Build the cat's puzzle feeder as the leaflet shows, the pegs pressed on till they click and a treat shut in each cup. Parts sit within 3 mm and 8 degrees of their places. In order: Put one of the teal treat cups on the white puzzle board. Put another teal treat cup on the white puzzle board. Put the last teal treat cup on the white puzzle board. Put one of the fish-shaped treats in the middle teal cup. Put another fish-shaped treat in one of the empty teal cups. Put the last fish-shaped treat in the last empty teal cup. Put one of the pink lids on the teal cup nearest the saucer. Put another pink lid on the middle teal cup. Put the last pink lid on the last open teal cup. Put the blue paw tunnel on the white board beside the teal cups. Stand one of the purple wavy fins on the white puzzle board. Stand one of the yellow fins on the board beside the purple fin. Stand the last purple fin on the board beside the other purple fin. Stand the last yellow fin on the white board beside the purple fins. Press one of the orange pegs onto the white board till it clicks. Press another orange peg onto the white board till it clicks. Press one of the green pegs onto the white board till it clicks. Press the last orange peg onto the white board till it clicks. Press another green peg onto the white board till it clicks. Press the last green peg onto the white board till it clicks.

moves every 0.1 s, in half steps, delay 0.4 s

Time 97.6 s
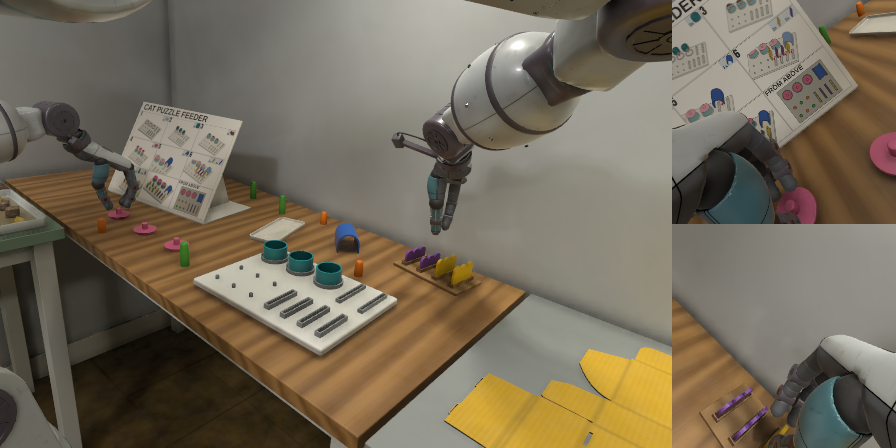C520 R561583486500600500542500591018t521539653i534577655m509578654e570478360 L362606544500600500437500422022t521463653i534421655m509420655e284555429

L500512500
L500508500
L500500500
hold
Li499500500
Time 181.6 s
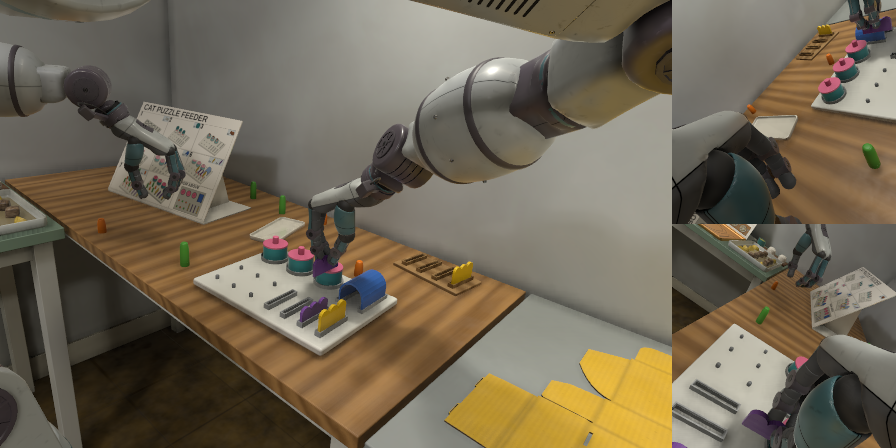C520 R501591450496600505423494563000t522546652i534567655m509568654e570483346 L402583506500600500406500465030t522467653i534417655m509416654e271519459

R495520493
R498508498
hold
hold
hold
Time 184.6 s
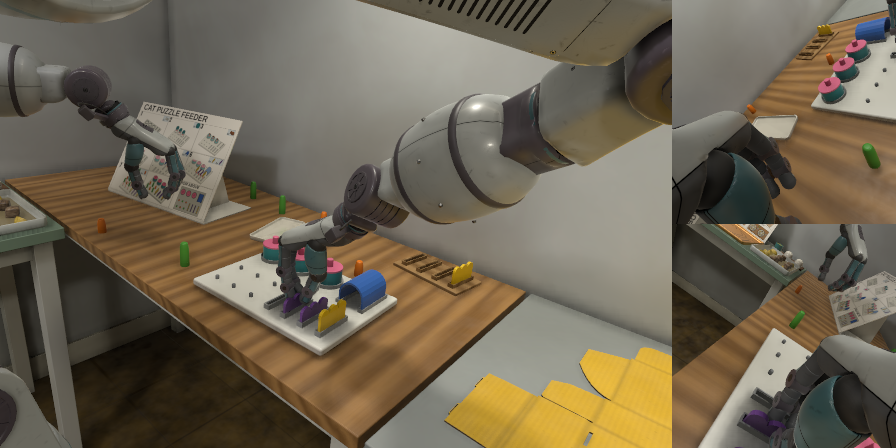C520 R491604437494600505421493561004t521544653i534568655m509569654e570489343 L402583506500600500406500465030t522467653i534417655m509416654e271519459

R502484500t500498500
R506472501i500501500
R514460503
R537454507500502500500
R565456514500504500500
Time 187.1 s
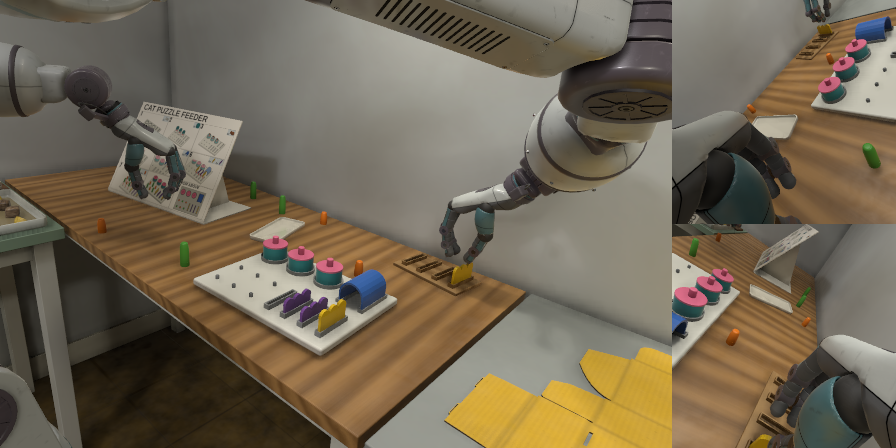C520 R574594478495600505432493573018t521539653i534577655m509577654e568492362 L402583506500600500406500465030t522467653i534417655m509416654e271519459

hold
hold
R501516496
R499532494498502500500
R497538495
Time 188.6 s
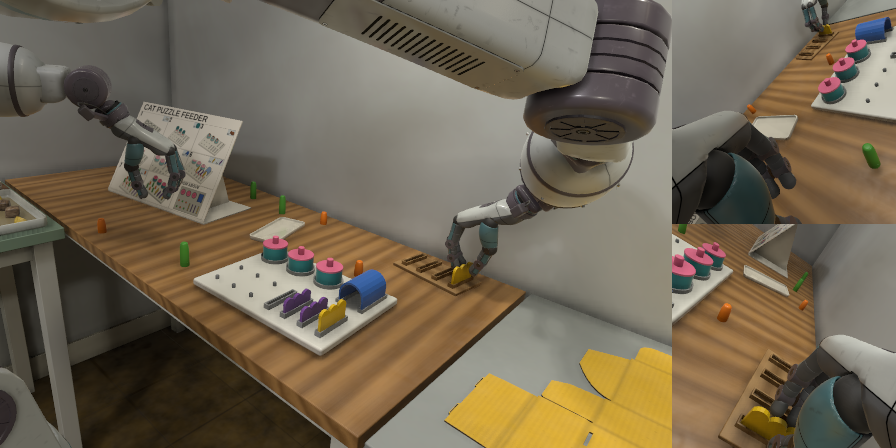C520 R579604481497600504433494574018t521539653i534577655m509577654e564499371 L402583506500600500406500465030t522467653i534417655m509416654e271519459

Rm500495500
Rt500504500i500495500m500495500
Rt500501500i499498500m500499500
R500498500t501507498i499496498m499498498
R500480500t502514495i498494497m499495497e507482495
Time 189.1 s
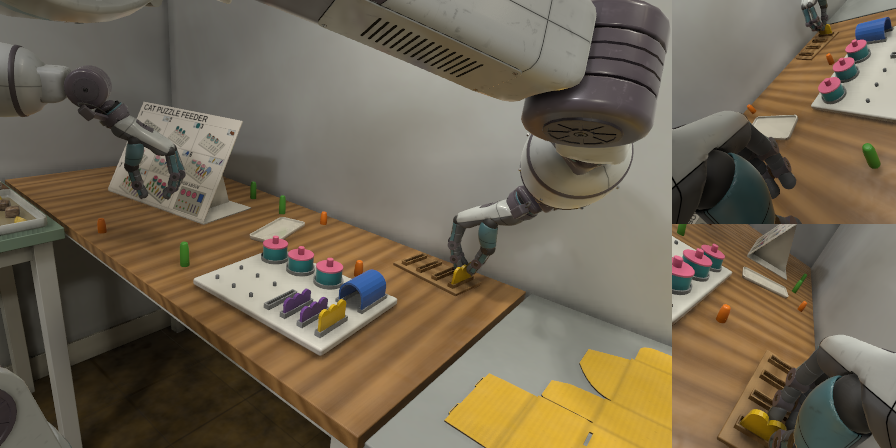C520 R579604482496600505433493574005t521544653i534568655m509570655e564500371 L402583506500600500406500465030t522467653i534417655m509416654e271519459

R498458500t502518494i498492496m499493496e510468488
R484436499t502516494e515458476
R464430495500498500500t502516495i498490497m500492497
R433448490500496500500
R405468486500494502500
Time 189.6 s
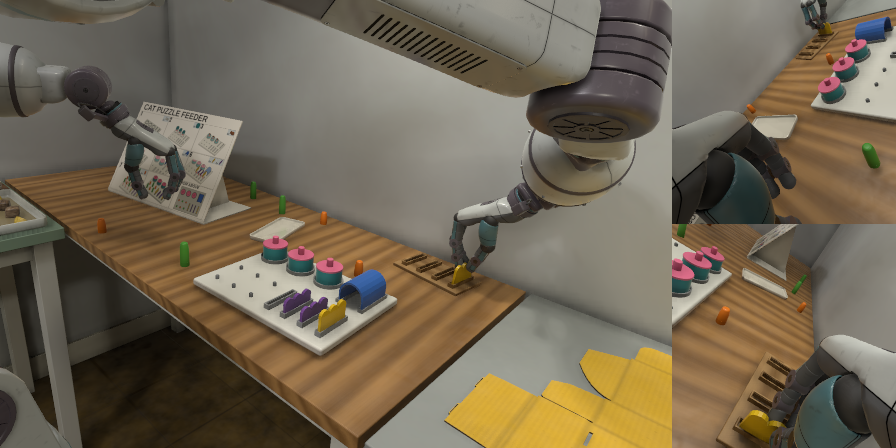C520 R579601482496600505433494574001t521546653i534567655m509568654e565499370 L402583506500600500406500465030t522467653i534417655m509416654e271519459

R393482484500494502500e510474469
R391488484500494502500e508474477
R391492482500494502500e506482481
R390496478500494502500e503486484
R393494474500494502500
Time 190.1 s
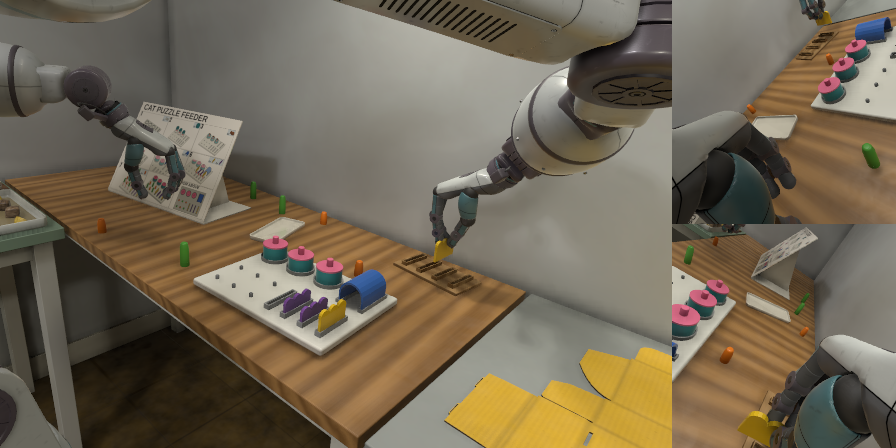C520 R562588479496600505431494572000t521546653i534566655m510568655e568489361 L402583506500600500406500465030t522467653i534417655m509416654e271519459

R394494466500494502500
R396498458500494502500
R399496455e505482487
R403494451500494502500e504478489
R406494446500494502500e503484486
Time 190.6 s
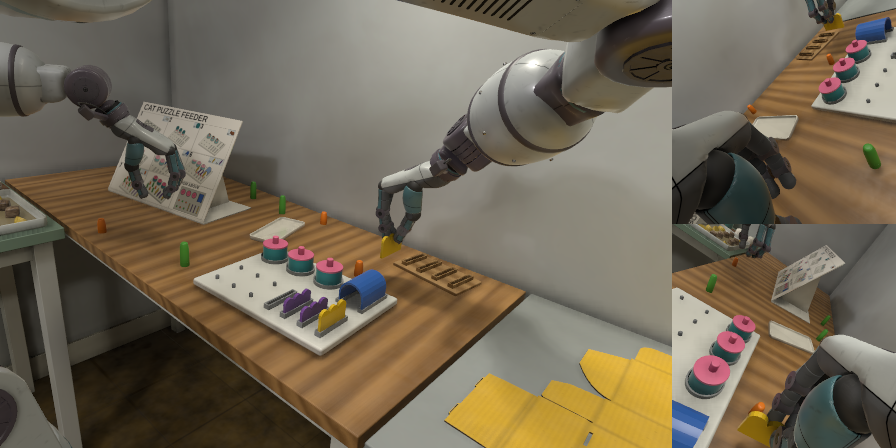C520 R533586473496600504428494569000t521546653i534566655m510568655e570483356 L402583506500600500406500465030t522467653i534417655m509416654e271519459

R407496440500494502500e501488484
R408502436500494502500e500490488
R412512439500494500500
R417524442500494500500
R433540453
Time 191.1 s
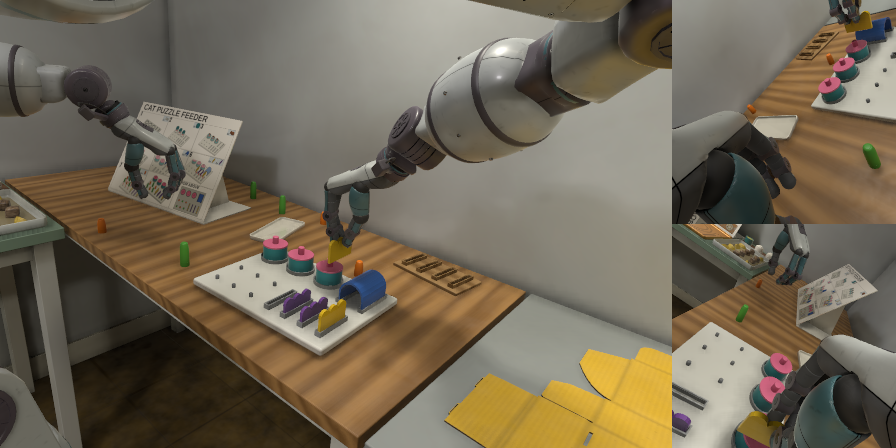C520 R507585460495600504425493565000t521546653i534566655m510568655e571479352 L402583506500600500406500465030t522467653i534417655m509416654e271519459

R453548467500496502500
R475546481
R489536492e499514518
R496520497e499504514
Re499502506
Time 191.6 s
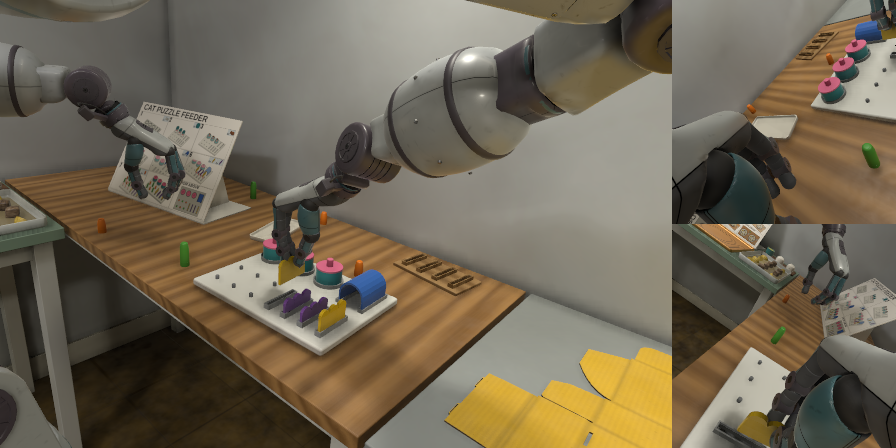C520 R486591445495600504422494562000t521546653i534566655m510568655e571479351 L402583506500600500406500465030t522467653i534417655m509416654e271519459

hold
hold
hold
hold
R500500502498502500500
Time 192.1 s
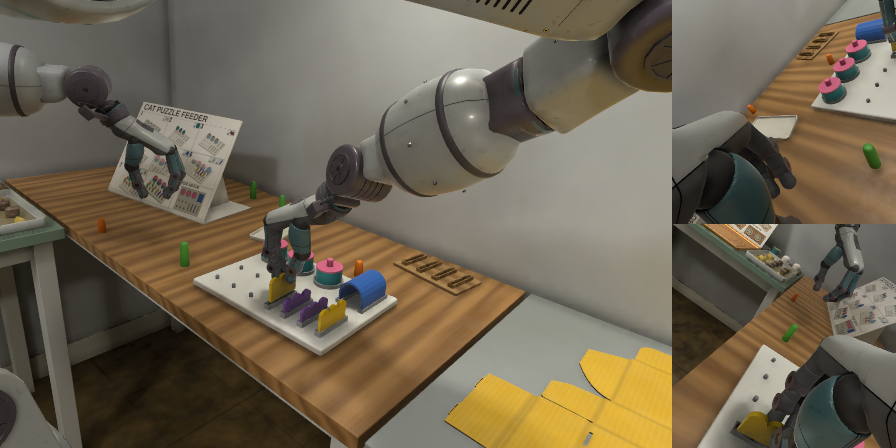C520 R484597443494600504421493561000t521546653i534566655m510568655e570483354 L402583506500600500406500465030t522467653i534417655m509416654e271519460

R498502502498508500500
R496506501498510500500
R498508500
R500510502500502500500
R500512502
R500512500
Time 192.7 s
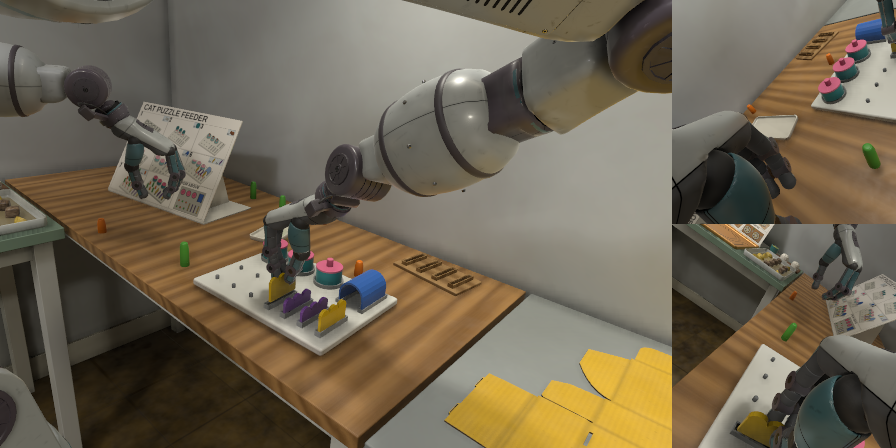C520 R483597443495600503423494563000t521546653i534566655m510568655e570484354 L402583506500600500406500465030t522467653i534417655m509416654e271519459

R500512498
R500510500
hold
R500500500
hold
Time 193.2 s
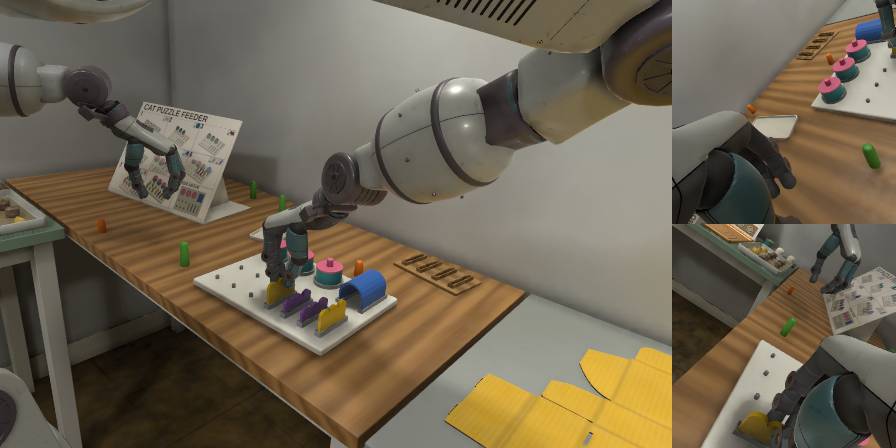C520 R483600443495600503425494565000t521546653i534566655m510567655e570486355 L402583506500600500406500465030t522467653i534417655m509416654e271519459

hold
R500500498
hold
hold
R500500500t502512496i498494497m499494497
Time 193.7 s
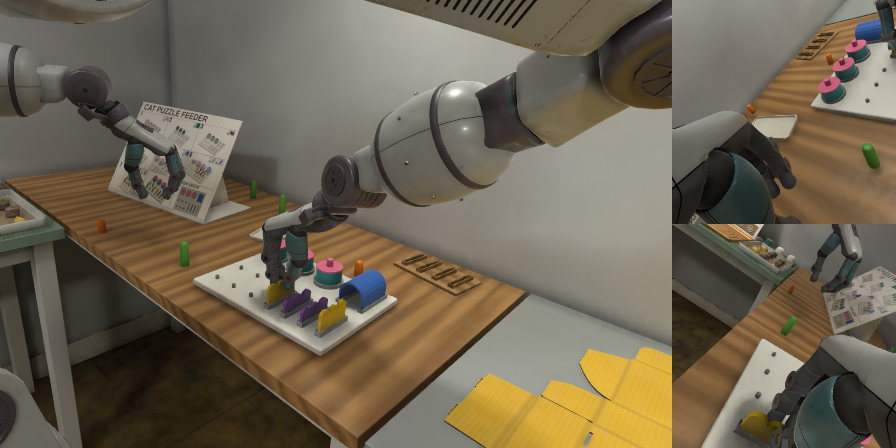C520 R483601443495600503425494565000t521546653i534566655m510567655e570487355 L402583506500600500406500465030t522467653i534417655m509416654e271519459

Rt501503499i500498499m500498499
R500498500t500499500i500501500m500501500
hold
Ri500501500m500501500
R502500498t500499500i500501500m500501500
Rt500497500i500503500m500504500
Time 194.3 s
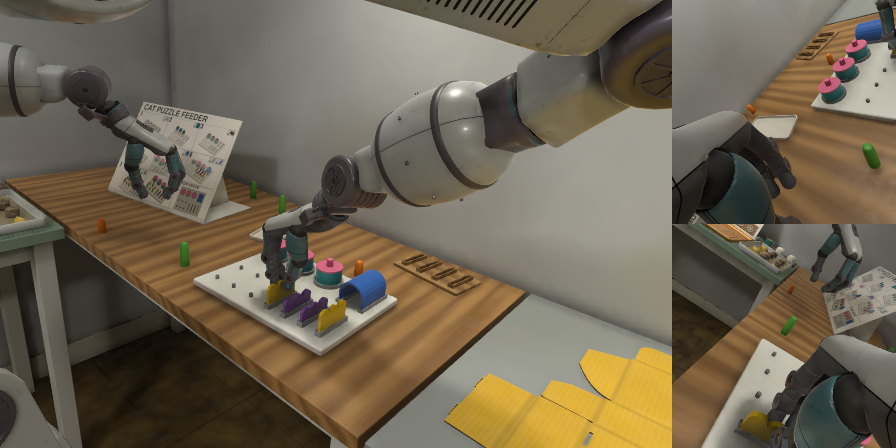C520 R483601443495600503425494565001t521545653i534566655m510568655e570487355 L402583506500600500406500465030t522467653i534417655m509416654e271519459

R502498498t500492500i499509500m500509500
R500492498t500492500i500510500
R502484500t500496500
R508476510i500503500m499502500
R520470522500502500500t500502500
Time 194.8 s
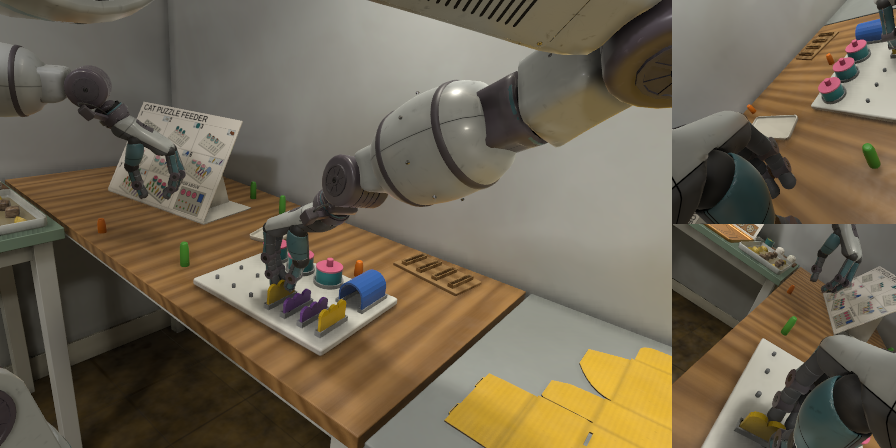C520 R483601443495600503425494565006t521543653i534568655m510570655e570486354 L402583506500600500406500465030t522467653i534417655m509416654e271519459

R537470541500514500500
R556474559500526500500
R566482569500534500500e500498500
R573486577500536500500
R574492581502538498500
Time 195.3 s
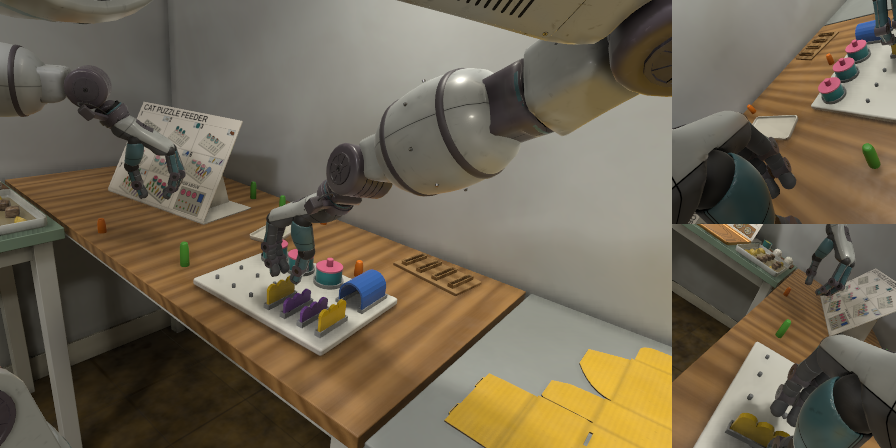C520 R485596445495600503425494566021t521537653i534578655m509578655e570483353 L402583506500600500406500465030t522467653i534417655m509416654e271519459

R575498579502538498500
R573504579502538498500
R572512574502536498500e494530523
R560526562502532498500
R546534549502526498500
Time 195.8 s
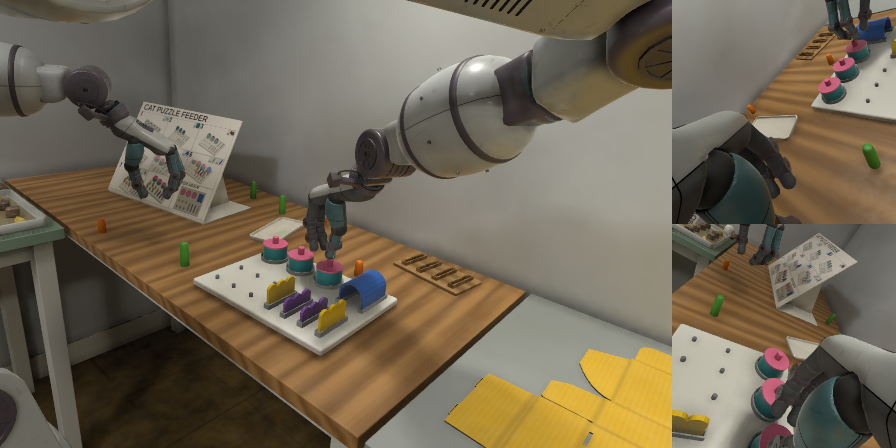C520 R503591464496600504448495585020t521538653i534578655m509579655e570483354 L402583506500600500406500465030t522467653i534417655m509416654e271519459

R527538529502518498500
R512534512502510498500
R502522502
hold
hold
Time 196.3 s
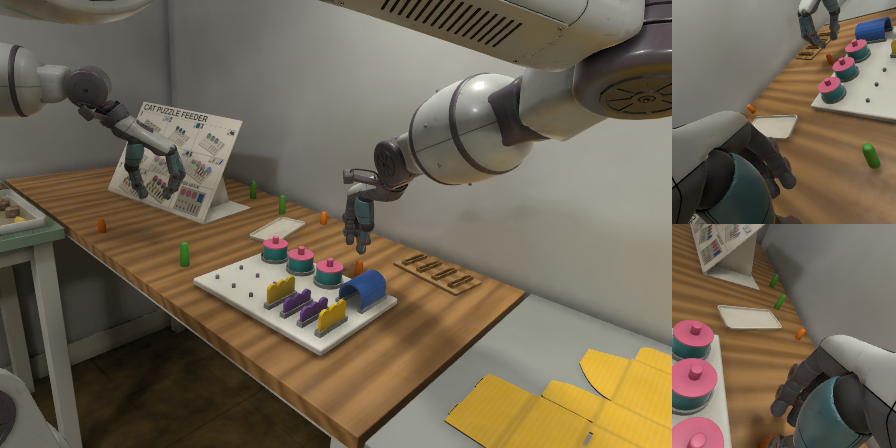C520 R520596482498600505476495597020t521538653i534578655m509579655e568492360 L402583506500600500406500465030t522467653i534417655m509416654e271519460

hold
R498522498t500498500i500501500m500501500
R498540498t500495500i500505500m500504500
R498544498m500505500
R500532500500502498500
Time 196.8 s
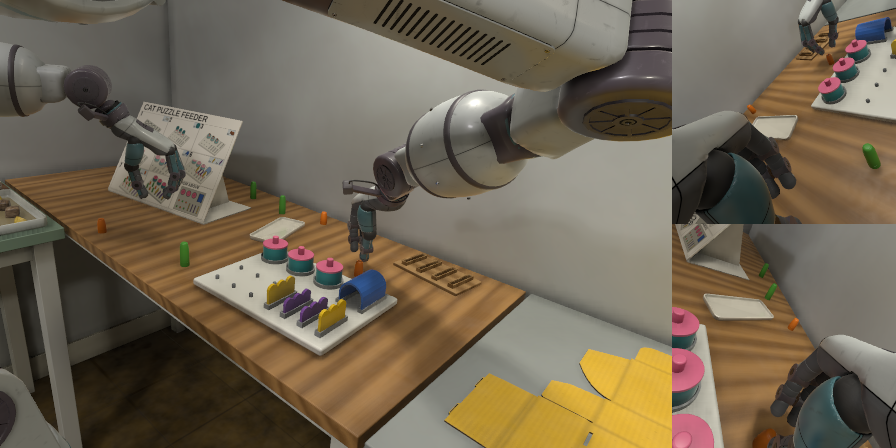C520 R521600484498600506480494598020t521538653i534578655m509579655e567496361 L402583506500600500406500465030t522467653i534417655m509416654e271519460

R500518500
R498508500
hold
hold
R498502498t501502500i500497500m500498500
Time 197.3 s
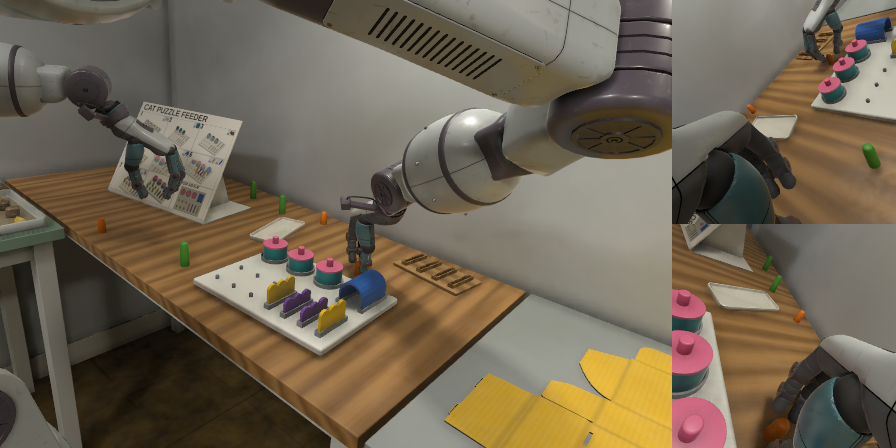C520 R521608484499600506480494598029t521533653i534583655m509583655e566501362 L402583506500600500406500465030t522467653i534417655m509416654e271519460

R496502497500498500500t501506500i500494500m500494500
Ri500493500
Ri500493499m500494499
Rt500504500i500493499m500494499
Ri500494500m500495500
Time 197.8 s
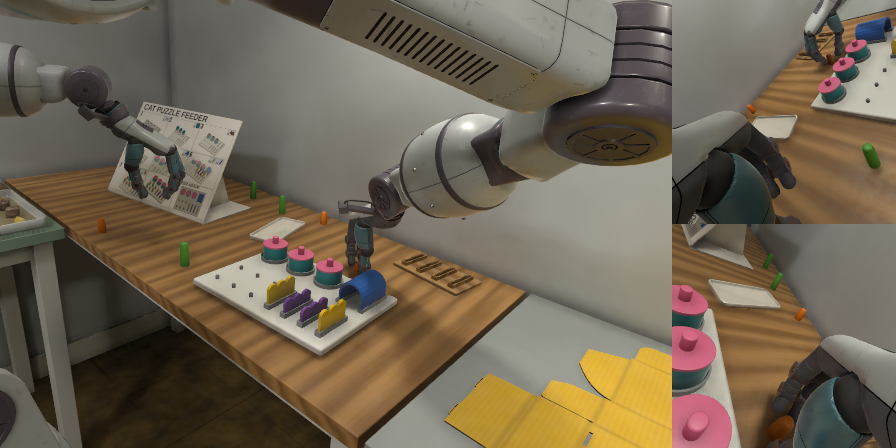C520 R521609483499600506480494598028t521534653i534582655m509583655e565502362 L402583506500600500406500465030t522467653i534417655m509416654e271519460

Rt499504500m500496500
Rt499499500i500495500m500501500
Rt500505499i499497499m500498499
Rt502516495i498493497m500493497
Rt503526491i498490496m499488495
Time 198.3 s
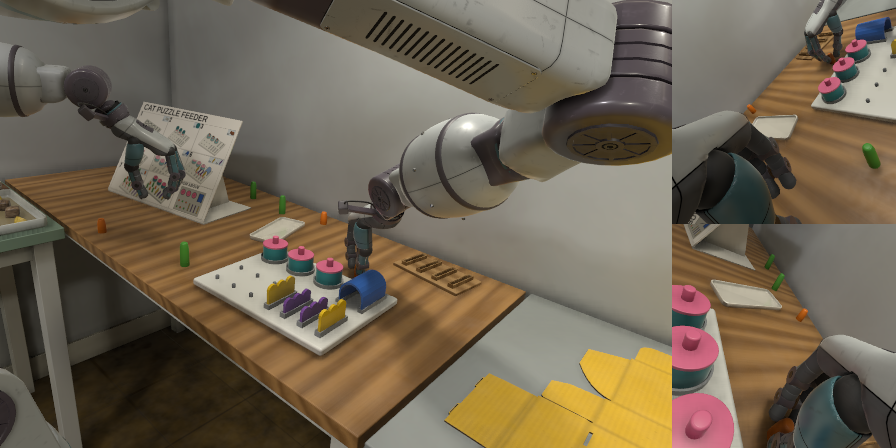C520 R520609483499600506480494598012t522540653i534572655m509574655e566502362 L402583506500600500406500465030t522467653i534417655m509416654e271519460

Rt502520493i498492496m499491496
R500496500t502520493i498490496m499490496
R498482500e504482501
R494464497t502520493
R483444491t502522492i498489496m500489495
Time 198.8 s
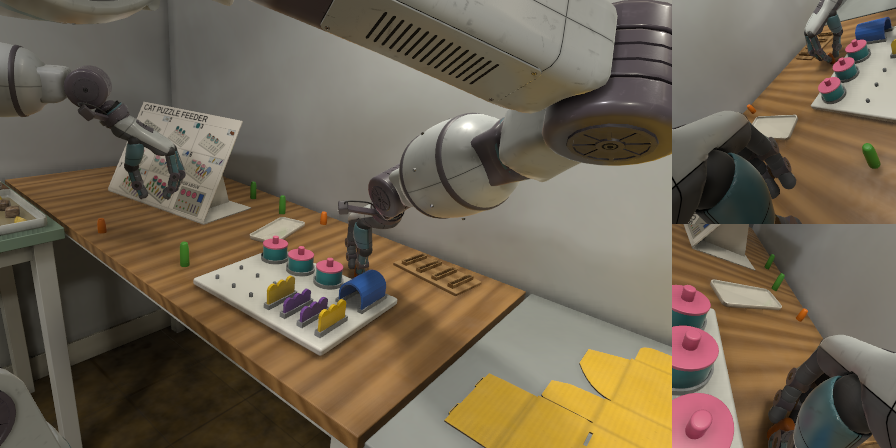C520 R520610483499600506480494598008t522543653i534569654m509573654e566502362 L402583506500600500406500465030t522467653i534417655m509416654e271519460

R468438478
R449436466500502502500t502523492m499488495
R433448457498502502500t503526490i497487495m499487494
R422466449t503527490m499486494
R416478450e499512482
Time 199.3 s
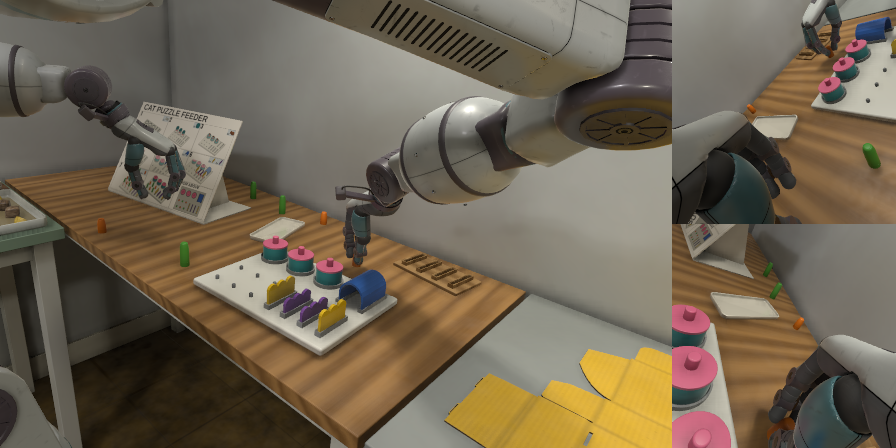C520 R518601482499600506480494598007t522543653i534569654m509573654e567498360 L402583506500600500406500465030t522467653i534417655m509416654e271519459

R414490447500502500500e496518487
R414498447
R418512448
R426526452498502500500
R442536463
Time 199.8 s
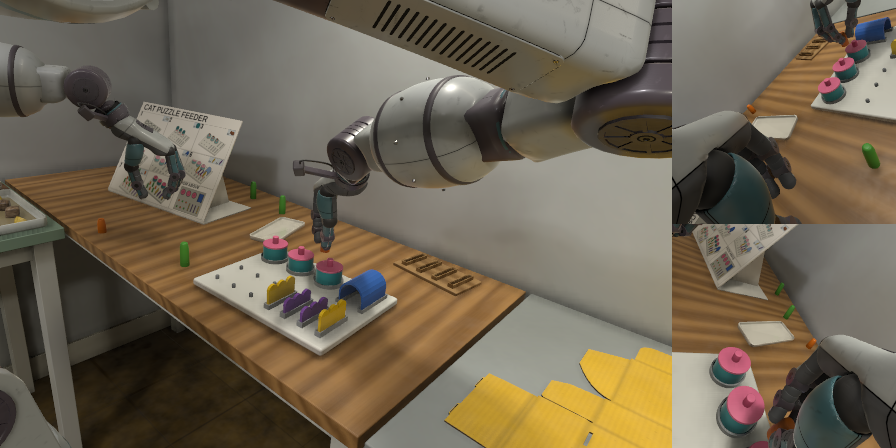C520 R498590469499600506481494598007t522544653i534569654m509573654e568498352 L402583506500600500406500465030t522467653i534417655m509416654e271519459

R460544476
R478544488e491526506
R493534495
R498518500
hold
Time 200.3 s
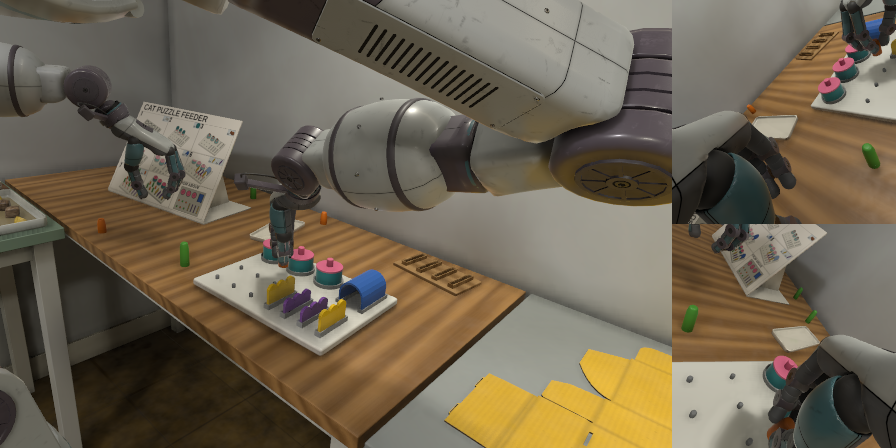C520 R480595457499600505483495598007t522544653i534569654m509573654e565508351 L402583506500600500406500465030t522467653i534417655m509416654e271519459

hold
hold
R500502500
R496504501
R493506503
R495510503
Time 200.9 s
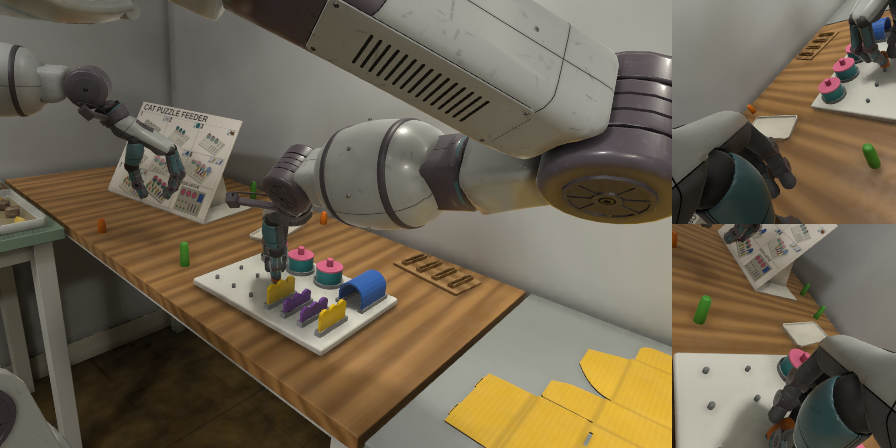C520 R478601456499600505483495598007t522544653i534569654m509573654e563512351 L402583506500600500406500465030t522467653i534417655m509416654e271519460

R500512502
R500512500
R498512498
R500516498
R500520498
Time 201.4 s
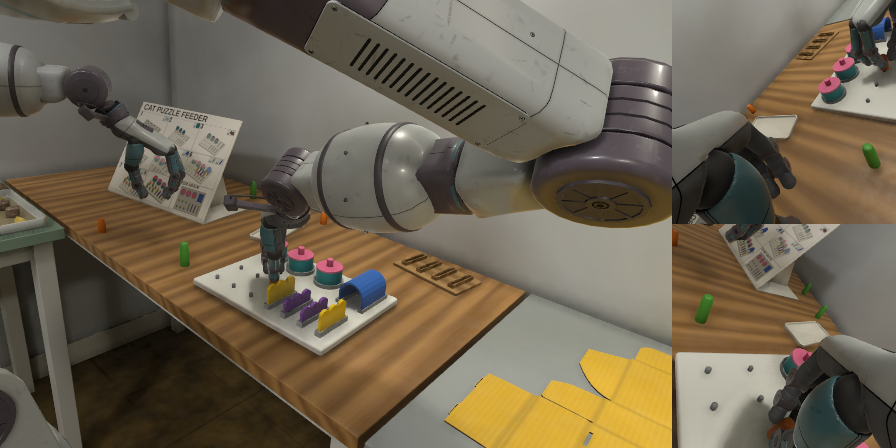C520 R477603457499600505483495598007t522544653i534569654m509573654e562514352 L402583506500600500406500465030t522467653i534417655m509416654e271519459

R501520496
hold
hold
R500508498
R500504498
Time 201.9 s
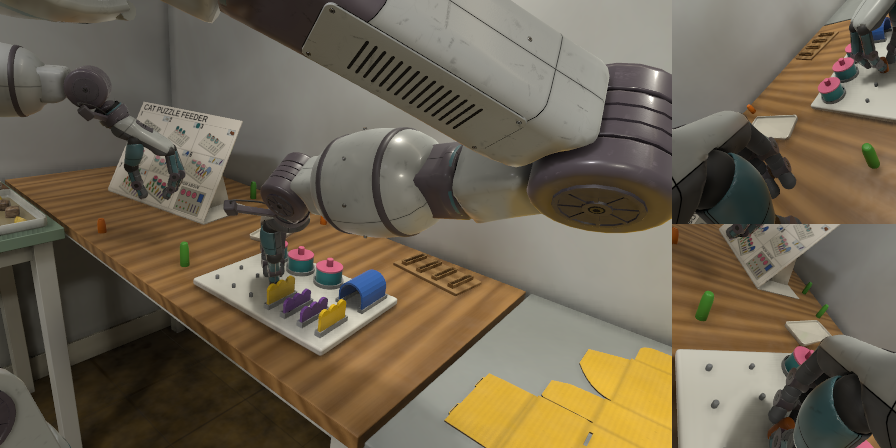C520 R477605457500600506483494598007t522544653i534569654m509573654e562515352 L402583506500600500406500465030t522467653i534417655m509416654e271519459

hold
hold
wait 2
R500502498t502516494i498492497m499491496
Rt500503499i500499499m500498499
Rt500499500i500501500m500501500
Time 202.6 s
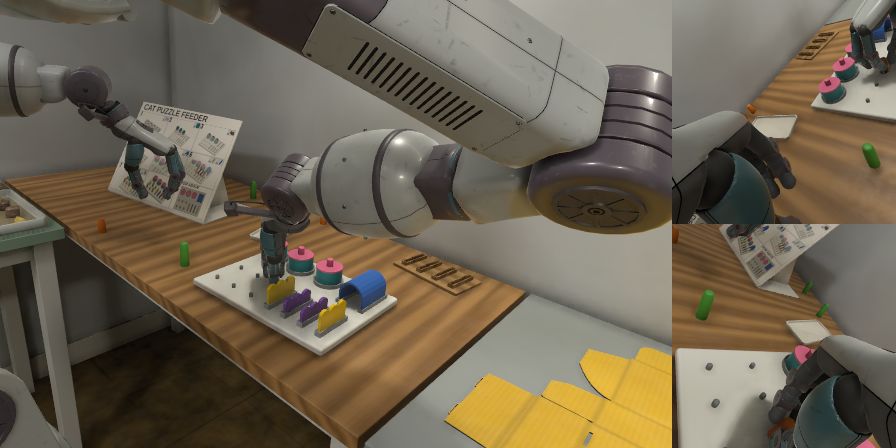C520 R477605457499600506483494598007t522544653i534569654m509573654e562515352 L402583506500600500406500465030t522467653i534417655m509416654e271519460

hold
Rt500499500i500501500m500501500
R500500498m500501500
R500496498t500496500i500504500m500504500
R500488500t500492500i500510500m500508500
R500472502t500492500i500513499m500511499
R505456507i499509500m500507500e511472506
R516444523500498500500i499503500m500501500e514458513
R531442542500494500500e515452519
R547458566500492500500i500499500e513456531
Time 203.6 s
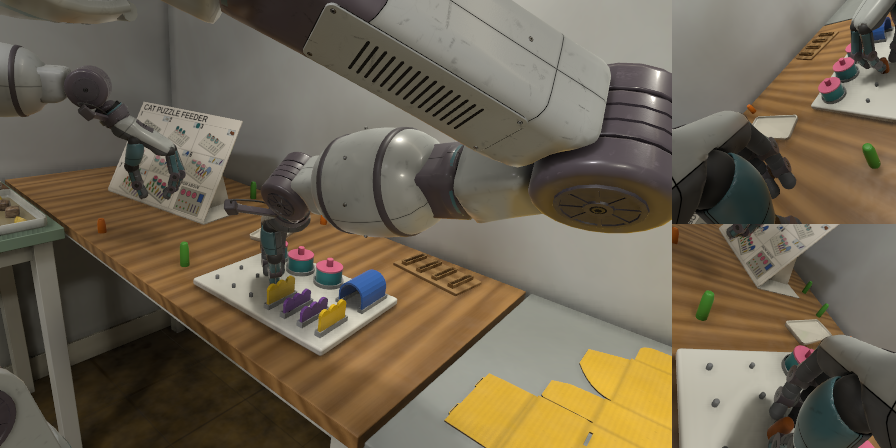C520 R477604457499600505483495598018t522538653i534576654m509579654e562514352 L402583506500600500406500465030t522467653i534417655m509416654e271519460

R556484580498494502500e508464542
R554496593500494502500e502474557
R544498600500492500500e496478566
R532504602500492500500e490484577
R525502606502492500500e485484583
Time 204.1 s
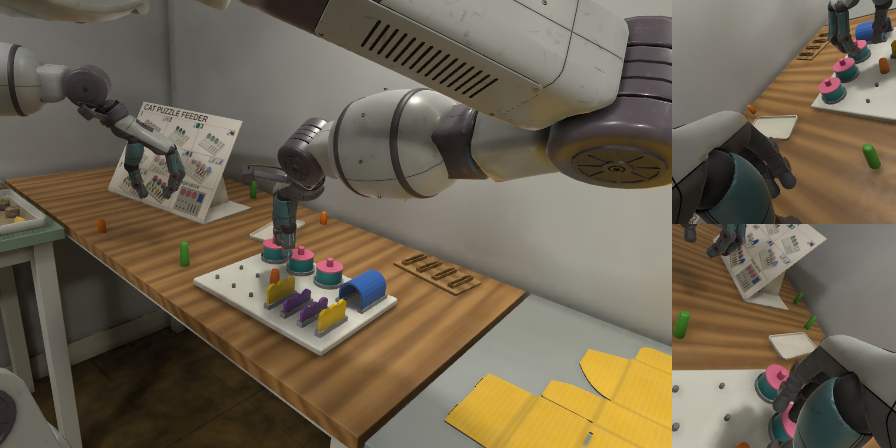C520 R483591465500600506479494598030t522533653i533583654m509584654e565505356 L402583506500600500406500465030t522467653i534417655m509416654e271519459

R519506605502492500500e480486588
R515504607502494500500e475486589
R510502608500494500500
R508502607500492500500
R507504607502492498500
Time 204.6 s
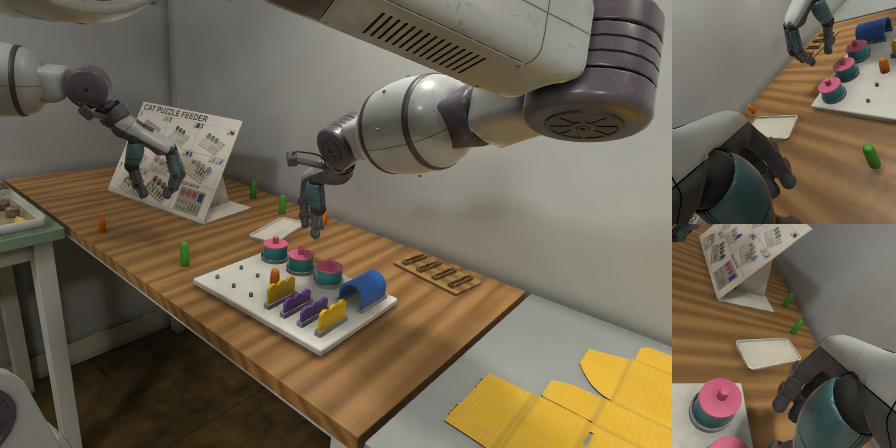C520 R494591492498600505472495596030t522533653i533583654m509583654e564498375 L402583506500600500406500465030t522467653i534417655m509416654e271519460

R507504607502494498500
R505506607502494500500
R507508607502492500500e442512583
R507512603502492500500
R508514601502494498500
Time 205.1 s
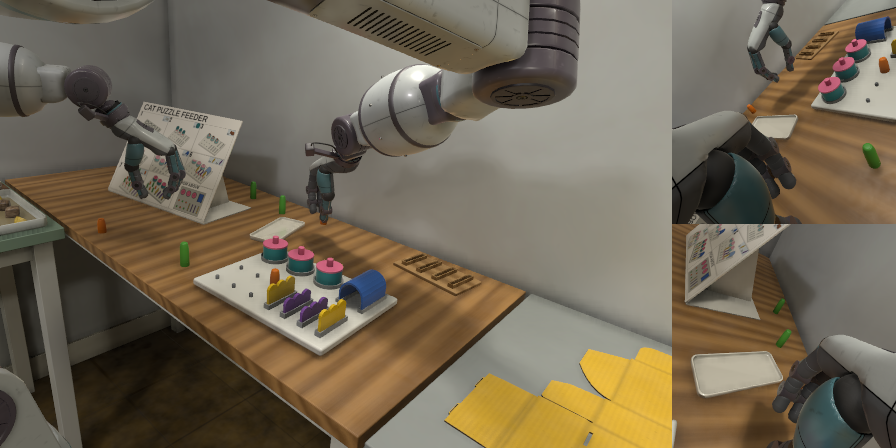C520 R497592521498600505465495594030t522533653i533583654m509583654e555494400 L402583506500600500406500465030t522467653i534417655m509416654e271519460

R506520587502496498500
R503524570502496498500
R504528545
R502528525500498498500
R502518509
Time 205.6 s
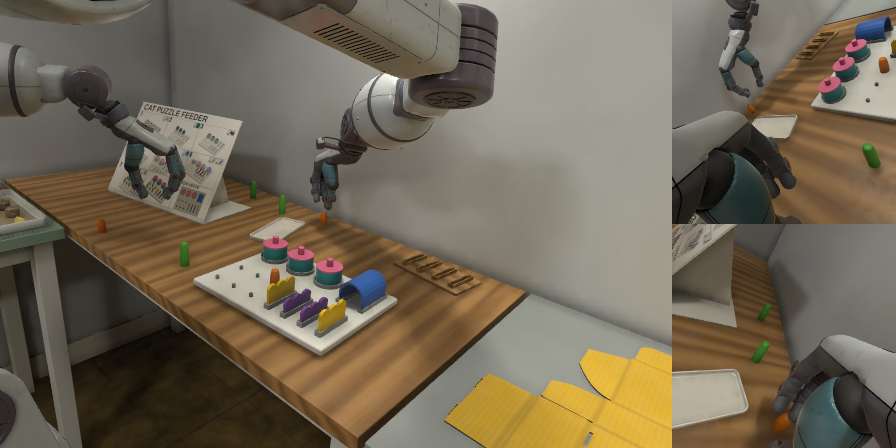C520 R499595549497600505459494591030t522533653i533583654m509583654e538500422 L402583506500600500406500465030t522467653i534417655m509416654e271519460

hold
hold
hold
R500522500
R502540502500502500500e480520507
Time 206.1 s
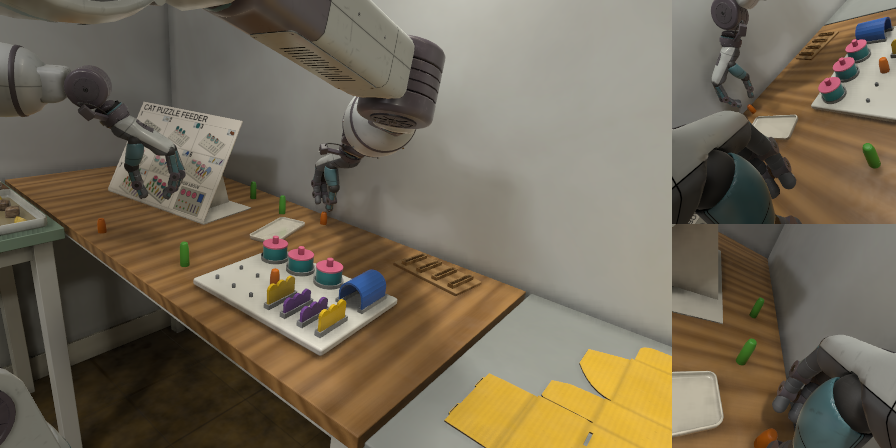C520 R499600561497600505456494590030t522533653i533583654m509583654e525509431 L402583506500600500406500465030t522467653i534417655m509416654e271519460

R500546502e479524506
R500532502e483518503
R500520500e490512500
Re496504499
hold
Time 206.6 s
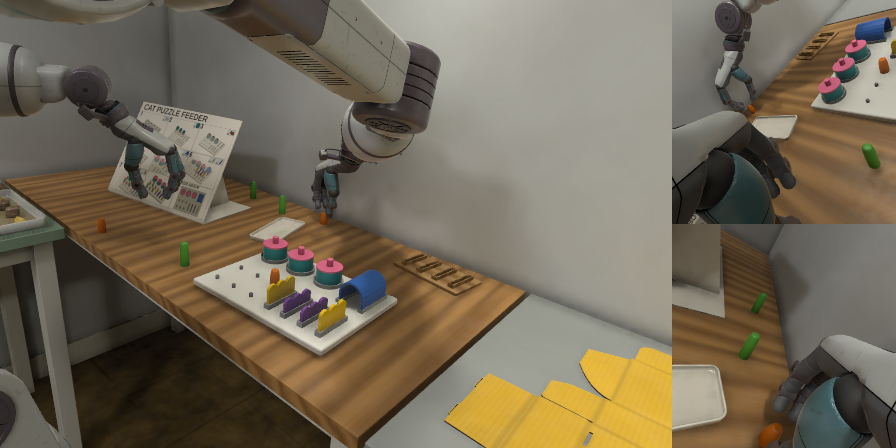C520 R499605561497600505457494590030t522533653i533583654m509583654e523511431 L402583506500600500406500465030t522467653i534417655m509416654e271519459

hold
R496502499500498500500m500499500
R496502501t500504500i500496500m500496500
hold
R498500500i500496500m500496500
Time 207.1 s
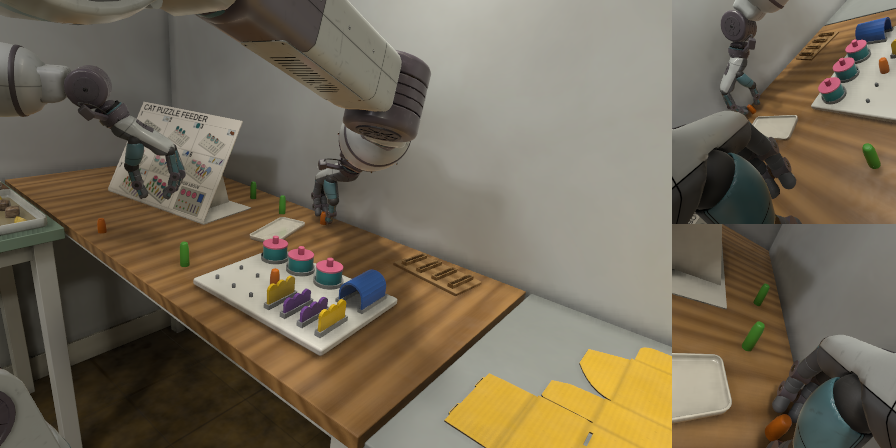C520 R499609561497600505457494590030t522533653i533583654m509583654e521514432 L402583506500600500406500465030t522467653i534417655m509416654e271519460

Rt500503500i500496500m500496500
Rt500503500i500496500m500496500
Ri500496500m500496500
Rt499503500i500496500m500496500
Rt499503500i500496500m500496500
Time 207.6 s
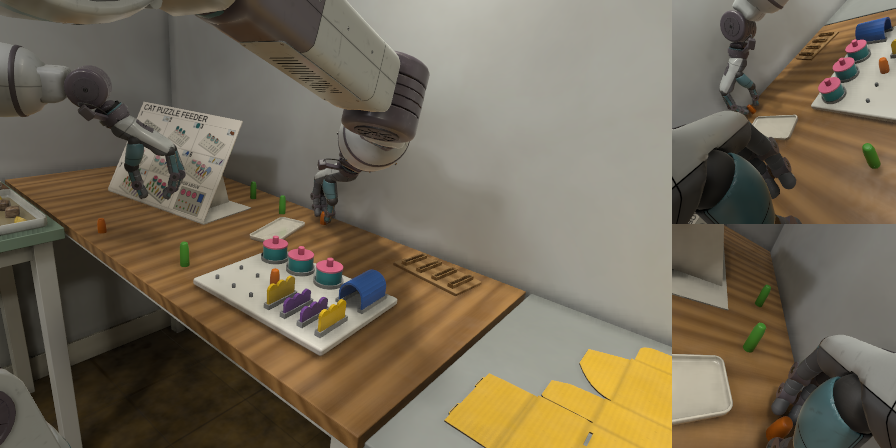C520 R499609562497600505457494590023t522536653i533580654m509579654e520514432 L402583506500600500406500465030t522467653i534417655m509416654e271519460

Rt500503500i500496500m500496500
Rt500499500i500495500m500499500
Ri500498500m500501500
Rt501510497i499496498m500495498
Rt502521494i498494497m499491496
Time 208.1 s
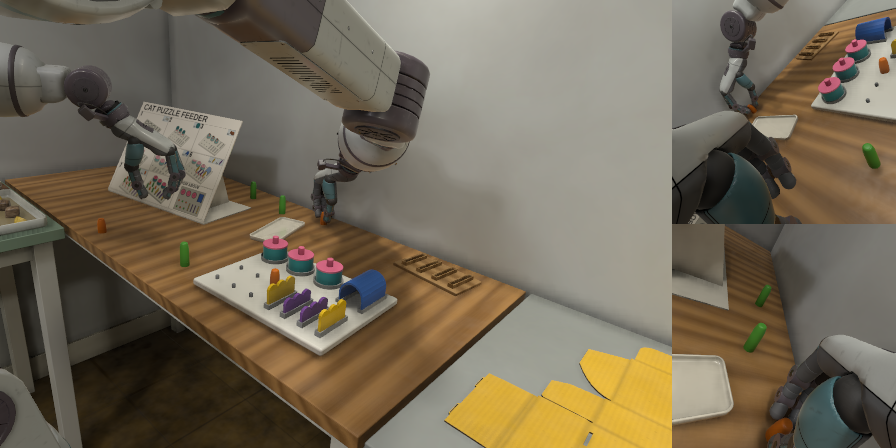C520 R499609561497600505456494590013t521540653i533574654m509574654e520514432 L402583506500600500406500465030t522467653i534417655m509416654e271519460

Rt501514496i499496498m500494497
Rt501515496i499494498m499494497
Rt502516495i499492497m500492496
Rt502518494i499491497m499491496
Rm499490496
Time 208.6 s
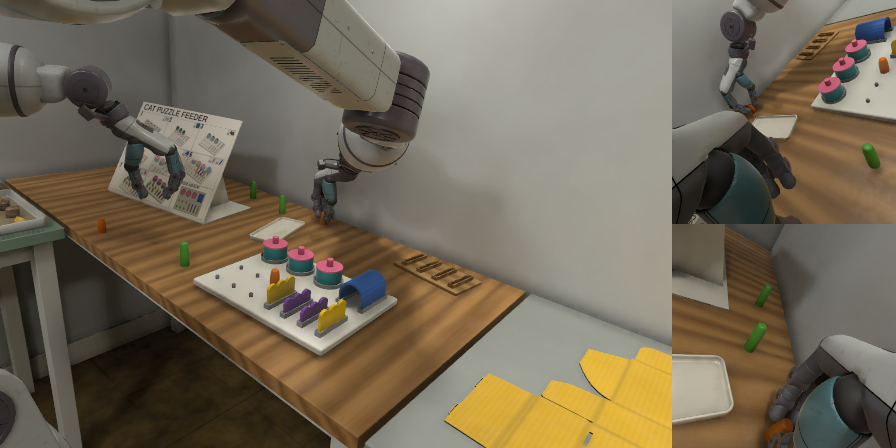C520 R499609561497600505456494590009t522542653i533571654m509572654e520514432 L402583506500600500406500465030t522467653i534417655m509416654e271519460

R500498500i498491497
R498480498
R495458493
R484434479e553444479
R465430459500502500500t502521493i498490496m500490495e566428472
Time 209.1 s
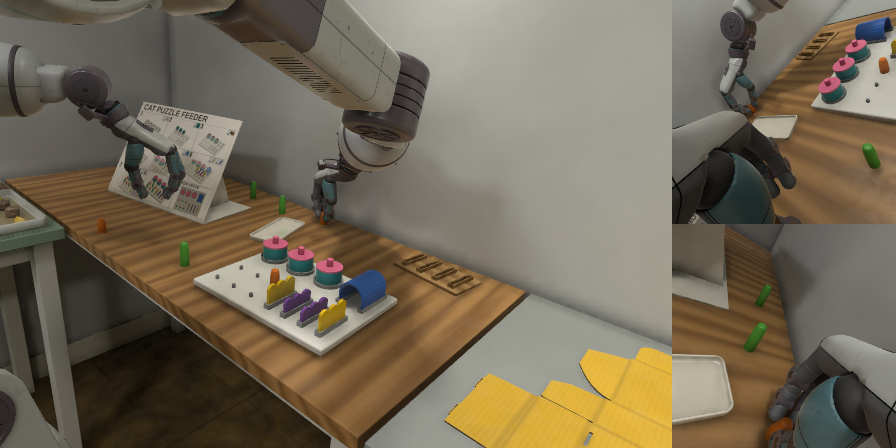C520 R499609561497600505456494590008t522543652i534571654m509572654e520514432 L402583506500600500406500465030t522467653i534417655m509416654e271519460

R449442438t501519494m500490496e567426466
R436464419500502502500t502522492i498489496m500489495e560434464
R429482411498502502500t502525491i498488496m499488494e549450464
R429492411498502502500t503526490i498487495m499487493e539472465
R432502406498504502500e536498458
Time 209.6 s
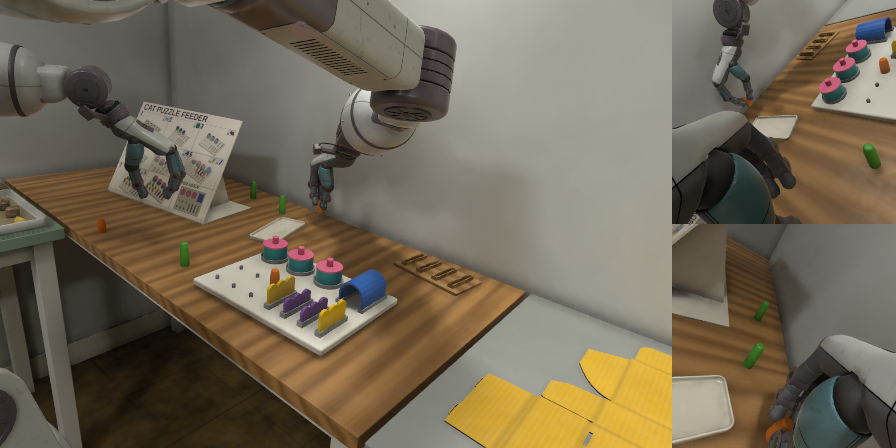C520 R495597557498600506457494590007t522543652i533571654m508571654e531503428 L402583506500600500406500465030t522467653i534417655m509416654e271519460

R438498405
R443498400498502502500
R450502397498502502500
R456502396498502500500e529528440
R463502393498502500500e527524440
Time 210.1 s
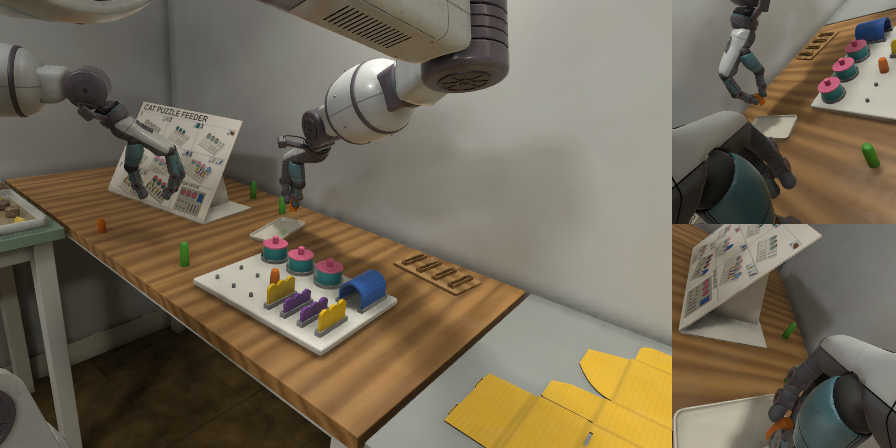C520 R477592534498600506460494591007t522544652i534570654m508571654e544493417 L402583506500600500406500465030t522467653i534417655m509416654e271519459

R469502393498502500500e526524436
R476506390498502502500e525524431
R478510390498502502500e523526433
R481516395498502500500e518528434
R482528409498502500500e510532445
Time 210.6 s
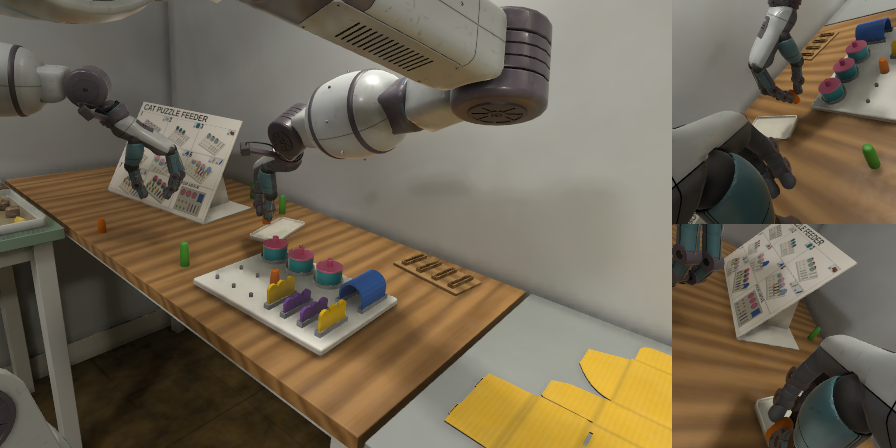C520 R464592506498600506462494592006t522544652i534570654m508571654e552501401 L402583506500600500406500465030t522467653i534417655m509416654e271519459

R486534432498502500500e504530456
R492540458t502522492i497489496m500488495e499528473
R497534481t501517494i497492497m500491496e496522487
R499522494e496512497
Re498502500
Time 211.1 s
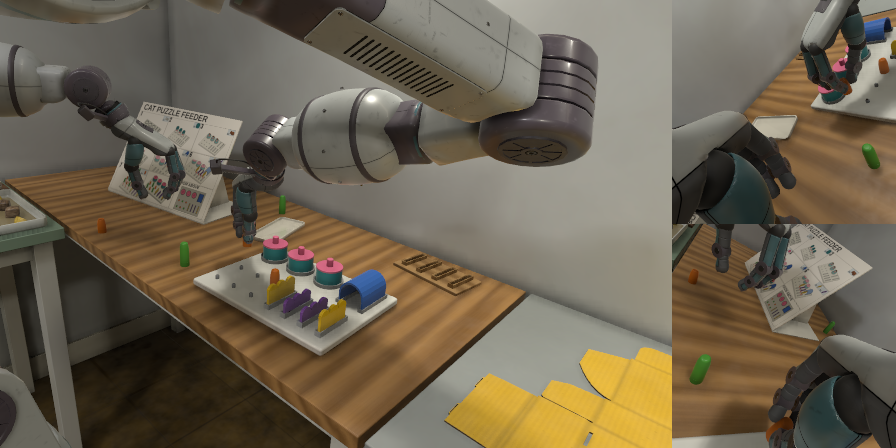C520 R459595478498600506465494593006t522544652i534570654m508571654e558509383 L402583506500600500406500465030t522467653i534417655m509416654e271519459

hold
hold
hold
hold
hold
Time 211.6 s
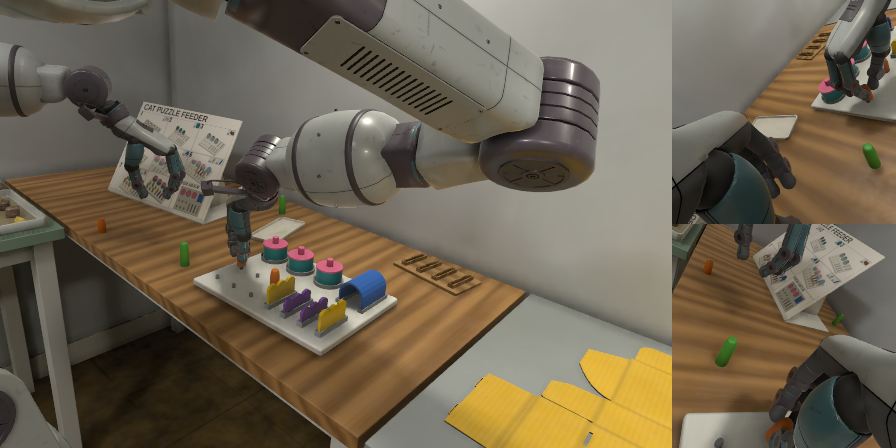C520 R458602472498600505465495594007t521544652i533571654m509572654e557514379 L402583506500600500406500465030t522467653i534417655m509416654e271519460

R500502500504502501500
R500506500
R502510500t501519494m499489495
R502510502t501517494m499490495
R500512500
